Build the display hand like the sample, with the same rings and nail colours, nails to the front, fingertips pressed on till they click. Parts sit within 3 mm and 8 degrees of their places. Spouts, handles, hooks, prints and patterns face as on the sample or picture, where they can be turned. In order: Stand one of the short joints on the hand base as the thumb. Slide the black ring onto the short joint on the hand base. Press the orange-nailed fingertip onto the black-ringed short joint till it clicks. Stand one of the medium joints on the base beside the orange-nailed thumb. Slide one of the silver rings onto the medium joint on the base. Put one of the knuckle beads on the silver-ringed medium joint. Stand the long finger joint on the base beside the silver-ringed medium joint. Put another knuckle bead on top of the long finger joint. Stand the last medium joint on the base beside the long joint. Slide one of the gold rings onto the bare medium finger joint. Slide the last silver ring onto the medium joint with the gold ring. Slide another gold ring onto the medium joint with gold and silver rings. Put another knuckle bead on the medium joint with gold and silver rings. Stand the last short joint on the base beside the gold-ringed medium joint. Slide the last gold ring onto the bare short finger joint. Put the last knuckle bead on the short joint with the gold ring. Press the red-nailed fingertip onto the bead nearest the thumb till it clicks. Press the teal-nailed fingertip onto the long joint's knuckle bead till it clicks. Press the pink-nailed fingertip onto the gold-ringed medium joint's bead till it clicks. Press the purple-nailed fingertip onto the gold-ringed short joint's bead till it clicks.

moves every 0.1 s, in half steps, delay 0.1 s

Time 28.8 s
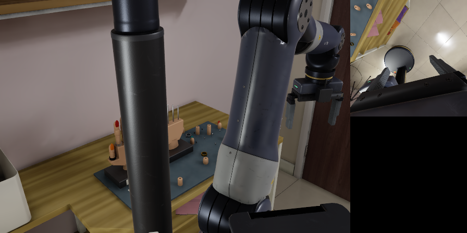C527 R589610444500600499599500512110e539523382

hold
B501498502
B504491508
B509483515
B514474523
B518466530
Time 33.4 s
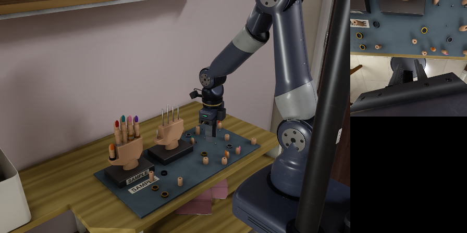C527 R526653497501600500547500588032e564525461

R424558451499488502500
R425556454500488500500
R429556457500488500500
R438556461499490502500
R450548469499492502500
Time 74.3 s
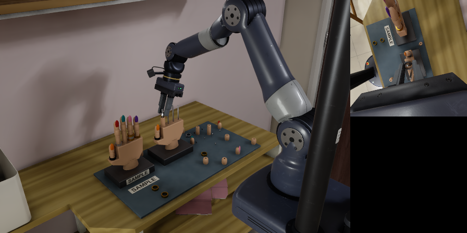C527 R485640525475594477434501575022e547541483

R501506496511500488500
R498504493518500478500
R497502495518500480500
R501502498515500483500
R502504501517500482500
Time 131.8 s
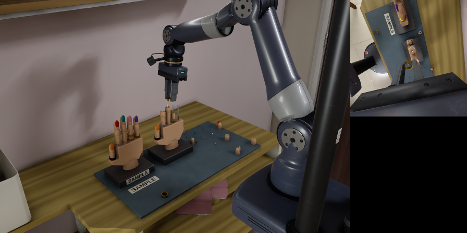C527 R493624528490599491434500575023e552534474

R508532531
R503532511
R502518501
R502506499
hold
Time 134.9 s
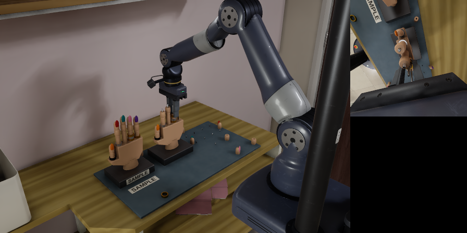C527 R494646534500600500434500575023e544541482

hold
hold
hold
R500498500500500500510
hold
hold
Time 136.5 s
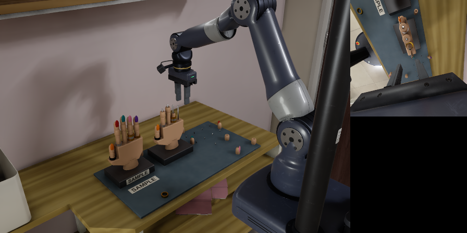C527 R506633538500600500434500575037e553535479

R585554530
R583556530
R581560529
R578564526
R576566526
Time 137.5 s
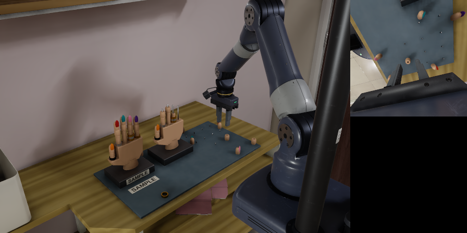C527 R548668553500600499434500575037e565545499

R514544504
R504526501
hold
R501500498
hold
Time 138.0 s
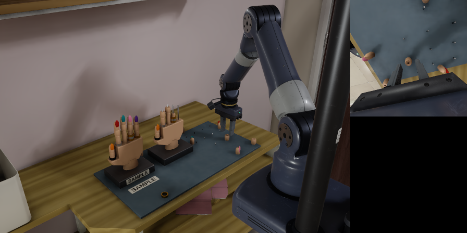C527 R551678554500600500434500575037e566551505

hold
R502514499
R502530499500500500493
R502532499
R501526498
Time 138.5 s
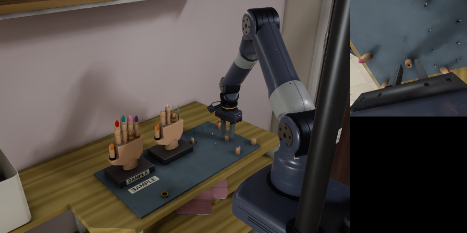C527 R551682554500600500434500575034e565553507

R500514500
hold
hold
R502498499500500500470
hold
R501498498
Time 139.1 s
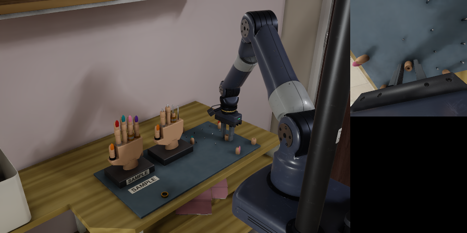C527 R551685554500600500434500575030e565556509

hold
R501496498
R501480498
R497458497
R480436491
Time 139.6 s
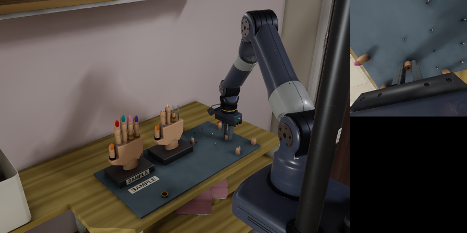C527 R551685554500600499434500575019e565555508

R457424483
R440420476
R432420474
R428422473
R426422473
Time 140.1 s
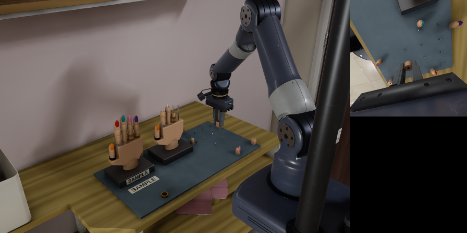C527 R539664550500600500434500575019e561543495

R426424473
R425426472
R425428470
R425428470
R425430472
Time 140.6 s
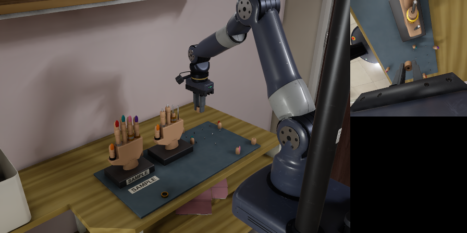C527 R520645543500600500434500575019e556537483

R425432472
R430440474
R440454476
R455476484
R470492490
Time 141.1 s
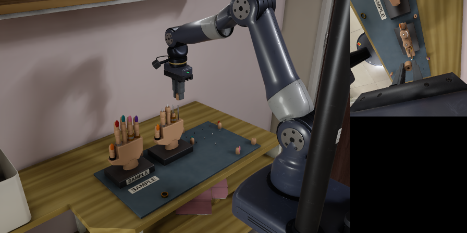C527 R499627535501600500434500575019e551535477

R487500495
hold
hold
hold
R502518499
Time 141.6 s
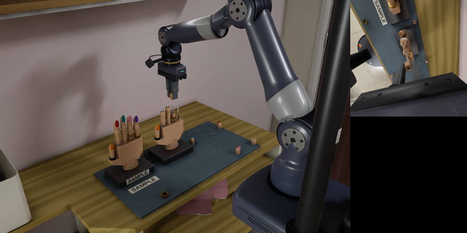C527 R494626534500600500434500575019e549536477

R504538499
R502536501
R502526501
R502532499
R502542499
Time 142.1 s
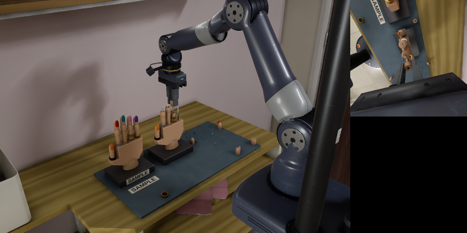C527 R494634534500600500434500575019e547538478

R502536501
R502520501
hold
R502500499
hold
hold
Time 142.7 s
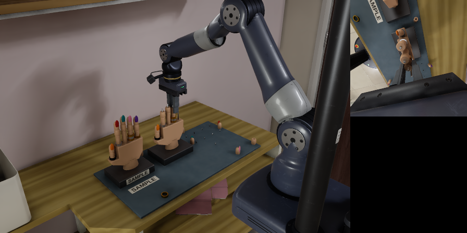C527 R494641534500600500434500575019e546540480

R502498499500500500510
hold
hold
hold
R500496500
R500482500
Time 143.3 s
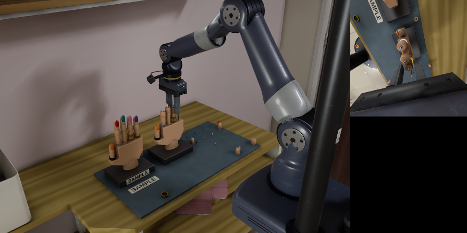C527 R495641534500600500434501575029e546540480

R502462499500502500500
R501440498500514500500
R497424497500528500500
R483422495500534500500
R469434494500534500496
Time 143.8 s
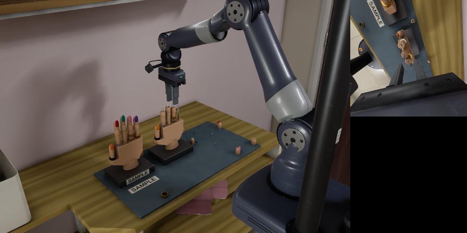C527 R494629534500600500443500582029e548537477

R451476489500534500500
R439520486500536500500
R439550488500536500500
R445562490499534502500
R451568489499534502500
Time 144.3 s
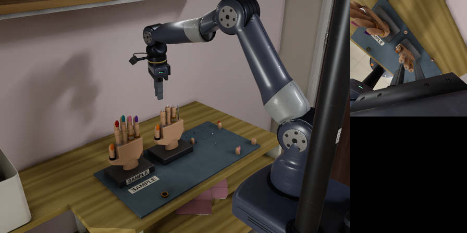C527 R480626531501600500473500596025e541541478

R455570490500534500500
R457570491500534500500
R459574491499534502500
R465576491499534502500
R471576492502534501500
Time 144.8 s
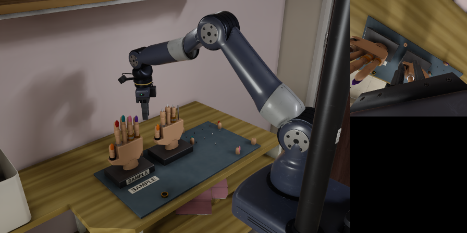C527 R467646528501600499506500600025e529553482

R479580494502536501500
R486580496499534502500
R492576498499532502500
R496566499500528500500
R499552498500522500500
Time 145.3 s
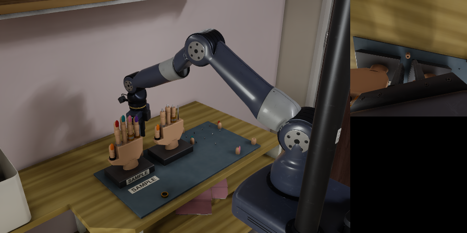C527 R461666527501600500535500594025e520565485

R500536500501516502500
R502518499
R504504499500502500500
hold
hold
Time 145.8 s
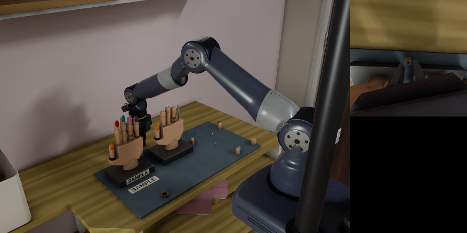C527 R461677527500600500549500587025e518570487

R500512500
R499528502
R500530500
R502522501
R502512499
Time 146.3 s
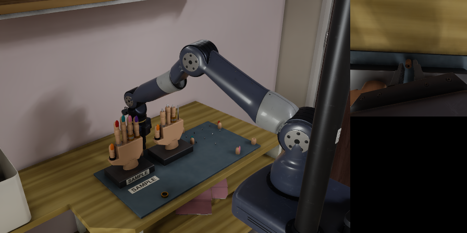C527 R461682527501600500549500587025e517573488

hold
hold
R502498501500500500475
hold
hold
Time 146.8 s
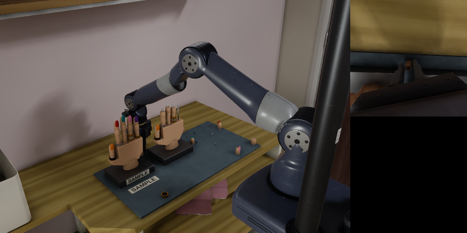C527 R461684527501600500549500587020e516574488

hold
R502494499
R502480499
R502462501499498502500
R502440501499486502500
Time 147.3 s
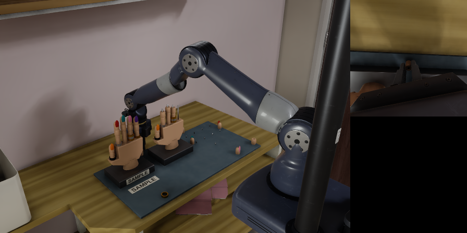C527 R461682527501600500549500587016e517573488

R504424499500472500500
R506418500501466498500
R508418500500466500500
R510416503500466500500
R512416503500466500500
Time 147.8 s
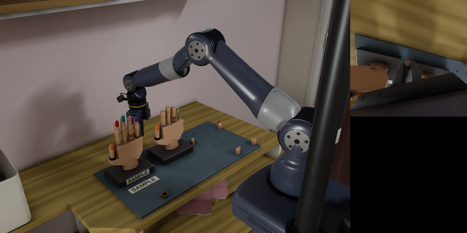C527 R461663527500600500527500596016e522562484

R515418504500464500500
R520418503500464500500
R526420505500466500500
R533422509500466500500
R543430511500466500500
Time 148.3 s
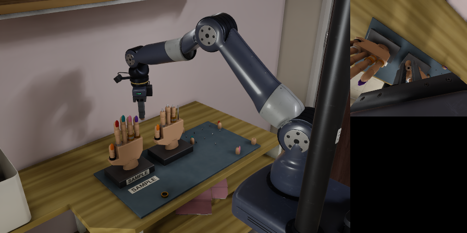C527 R465643528500600500497500600016e529552481

R550438513500466500500
R562452516501466498500
R572464519501466498500
R578478518500466500500
R580488519500466500500
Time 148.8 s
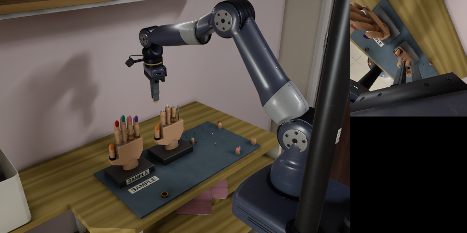C527 R480626533500600500461500592016e541542479

R576498520500468500500
R566504517500472500500
R546512512500478500500
R528516505501484498500
R512514501
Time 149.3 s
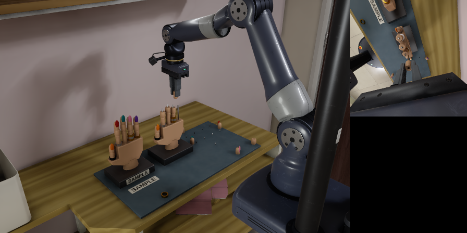C527 R498626537500600499438500578016e550536478

R504504501500498500500
R502498501
hold
R502502499
R502518499
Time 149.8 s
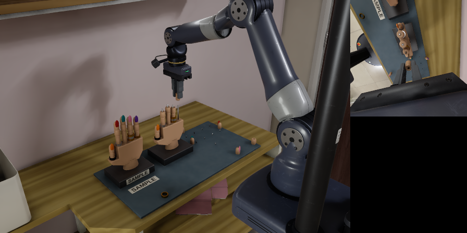C527 R499627538500600500435501576016e551536479

R501532498
R500530500
R501526498
R502536499
R502550499
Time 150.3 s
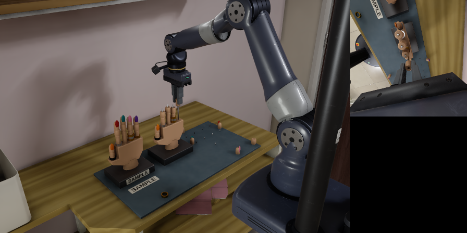C527 R499634538500600500435501576016e549538480

R502556501
R502554501
R502536501
R502520499
R502506499
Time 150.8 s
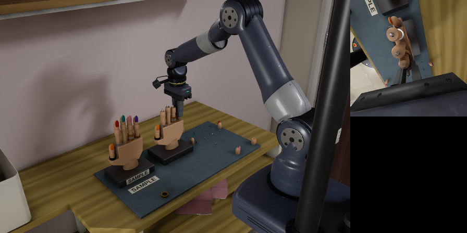C527 R499647538501600499435501576016e546542484

hold
hold
R501500498500500500510
hold
hold
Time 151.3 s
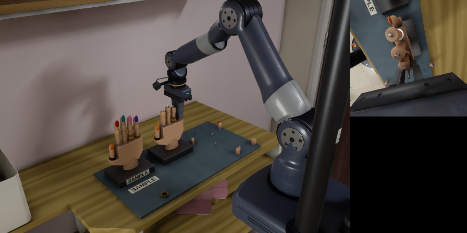C527 R499649538501600500435501576025e545543485

hold
R502488501
R502470501
R502446499
R503424497
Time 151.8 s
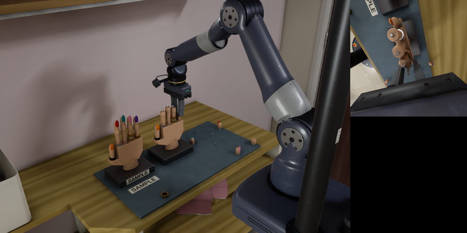C527 R499645538501600500435501576026e546542484

R500414484
R496418460
R490444435500500500514
R487486416
R487520408
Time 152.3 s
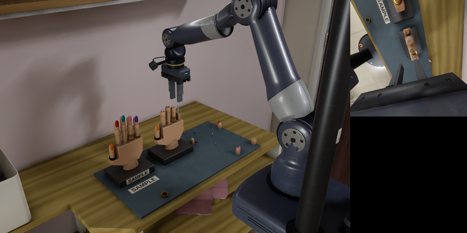C527 R497627528500600500435500576035e552534474

R486540410
R485552414
R487558416
R488560418
R488564420
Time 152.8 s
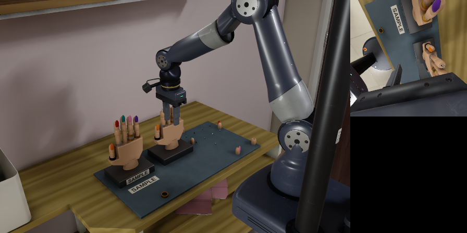C527 R493639503501600500435500576040e550531464

R488564425
R488564425
R488566425
R488568425
R490570427
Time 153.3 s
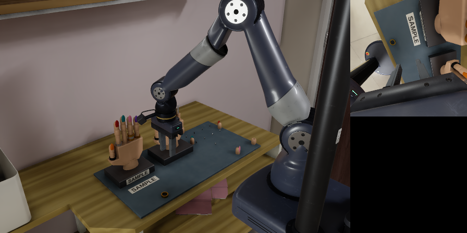C527 R490656484501600500435500576040e541534460

R489570431
R491568440
R494562453
R496552468
R499538481
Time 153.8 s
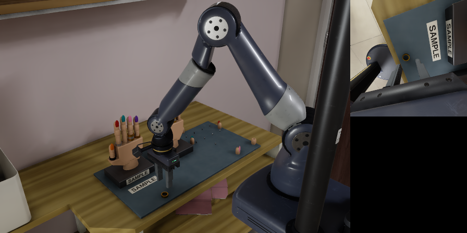C527 R487676466501600500435500576040e527542456

R500524492
hold
R502500501
hold
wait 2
R504510501
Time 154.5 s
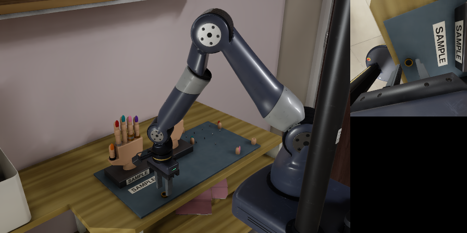C527 R486681464501600500435500576040e523546455

R504522501500500500493
R504524501
R502518501
R502510501
hold
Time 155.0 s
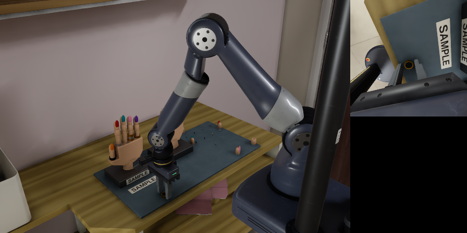C527 R487686465501600500435501576033e520549456

hold
R502498501500500500467
hold
hold
hold
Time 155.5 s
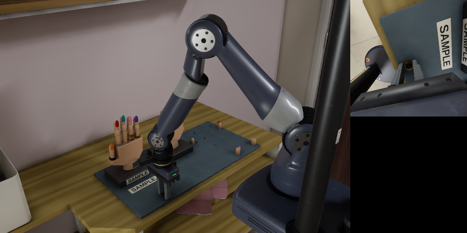C527 R487686465501600500435501576023e520549456

R502496501
R503482503
R504464507499500502500
R508444525
R511432546497500503500
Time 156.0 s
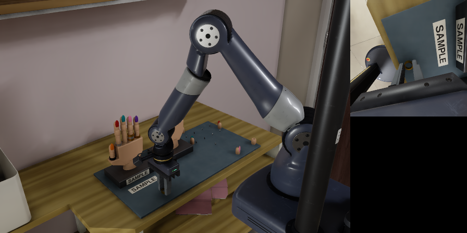C527 R487681466500600500435500576022e522547456

R513428561497500503500
R515426570497500503500
R514428572497500503500
R514430574
R514430574497500503500
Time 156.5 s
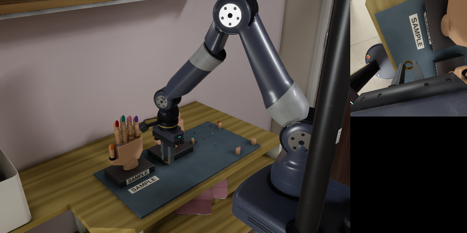C527 R490661484497600497435500576022e538536462

R515430576
R515432576499500504500
R515434576499500504500
R515432578497500503500
R515436578497500503500
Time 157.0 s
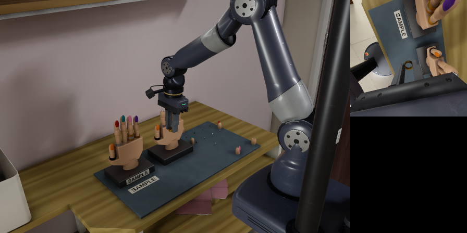C527 R494642505493600494435500576022e550532466

R516438581497500503500
R516442581
R517452585497500503500
R517466587
R514496574499500504500
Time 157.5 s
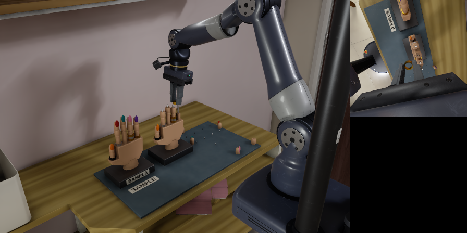C527 R497628525491599491435501576022e554533473

R511522554
R507534531499500502500
R503532511
R502518501
hold
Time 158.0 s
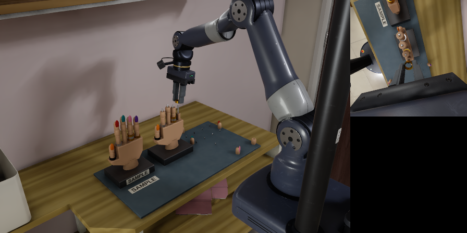C527 R499633538489599490435500576022e552538483

hold
hold
R502518499491500510500
R504538501482500520500
R504544501482500522500
R502538501485500519500
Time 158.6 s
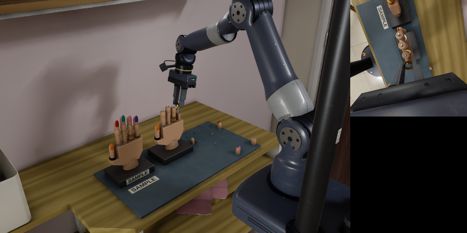C527 R499638538482597484435500576022e553540486

R502524499491500510500
R502514499499500502500
R499506496509500488500
R497502495518500478500
R497502495520500480500
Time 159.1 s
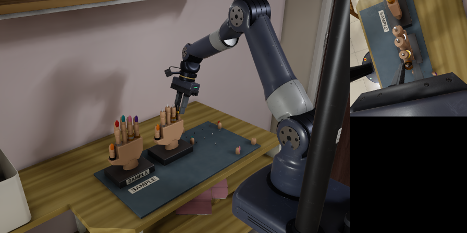C527 R499644538477595479434501576022e552543490

R501504498515500483500
R502506499516500479500
R502508499520500478500
R502516501517500484500
R504526501508500492500
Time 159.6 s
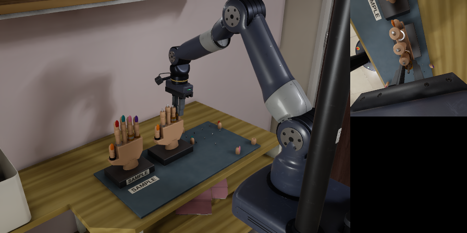C527 R499646538496600497434500575022e547541484

R502526501503500497500
R502514499
R502506499
hold
hold
